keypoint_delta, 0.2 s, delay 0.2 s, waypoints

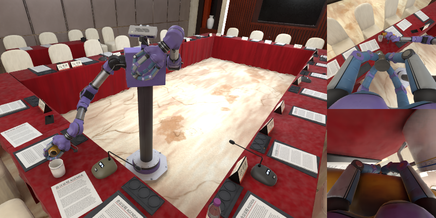R -767 969 951, -67 59 -45, -26 -76 -60, 9, tips 0 -16 171, 14 -2 170, -2 12 169, -15 -2 171. L -130 347 954, -71 69 -10, -62 -56 54, 38, tips 0 29 177, 26 0 177, -1 -29 178, -32 0 178. Camera 1044, 2 51 86, 100 -3 0

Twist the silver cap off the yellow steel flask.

R500500500498495498503509508t498512493i497503499m504493496r512491494 L500500500510508492490490510t497482490i483492491m500532480r538505476
